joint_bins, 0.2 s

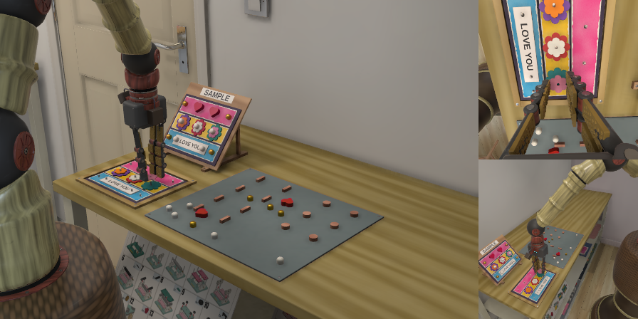R joints -59 33 29 76 0 40 122, 362 560 45, 0 0 -100, 89 45 0, 27. Torso joints 253. Base. Camera 83 -966 716, 29 87 -39, 95 -32 -3

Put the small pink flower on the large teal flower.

128 129 128 128 128 128 128 50 128 128 128 128
